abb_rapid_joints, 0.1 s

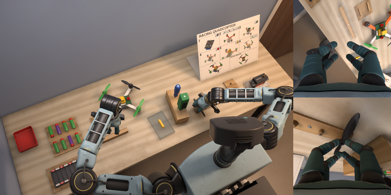R joints 59 67 -88 119 -128 57 129, 440 -221 38, 32 14 -94, -39 92 0, 7, tips 19 -12 131, 19 12 131, -19 5 131, -19 -6 130. L joints 122 67 -111 115 -76 92 16, 422 280 270, 0 0 -100, 86 -50 0, 22, tips 19 19 131, 19 -19 131, -19 -18 131, -19 19 131. Torso joints 724. Base. Camera -82 401 1477, 42 -23 -88, -43 -90 3
T_ROB_R: MoveAbsJ [58.6,66.5,-87.6,119.4,-127.6,56.9,129.1], vmax, fine, tool0;
T_ROB_R: g_MoveTo 7.5;
T_ROB_R: Set_thumb [18.6,-12.0,130.7];
T_ROB_R: Set_index [18.6,11.7,131.2];
T_ROB_R: Set_middle [-18.6,4.6,130.6];
T_ROB_R: Set_ring [-18.6,-6.4,130.4];
T_ROB_L: MoveAbsJ [121.6,67.1,-111.4,114.9,-76.2,92.1,15.7], vmax, fine, tool0;
T_ROB_L: g_MoveTo 22.4;
T_ROB_L: Set_thumb [18.9,19.3,130.8];
T_ROB_L: Set_index [18.6,-19.4,130.9];
T_ROB_L: Set_middle [-18.6,-18.4,131.4];
T_ROB_L: Set_ring [-18.6,18.8,131.0];
Set_torso [724.4];
Set_base [0.0,0.0,0.0];

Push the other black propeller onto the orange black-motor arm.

T_ROB_R: MoveAbsJ [61.3,68.8,-85.3,122.9,-123.5,60.6,128.0], vmax, fine, tool0;
T_ROB_R: g_MoveTo 0.0;
T_ROB_R: Set_thumb [18.6,-1.5,126.3];
T_ROB_R: Set_index [18.6,-6.0,123.5];
T_ROB_R: Set_middle [-18.6,-9.8,123.0];
T_ROB_R: Set_ring [-18.6,7.7,123.7];
T_ROB_L: g_MoveTo 22.3;
T_ROB_L: Set_thumb [18.9,19.1,130.8];
T_ROB_L: Set_index [18.6,-19.3,131.2];
T_ROB_L: Set_middle [-18.6,-17.9,131.0];
T_ROB_L: Set_ring [-18.6,19.5,131.3];
Set_base [0.2,0.2,0.0];
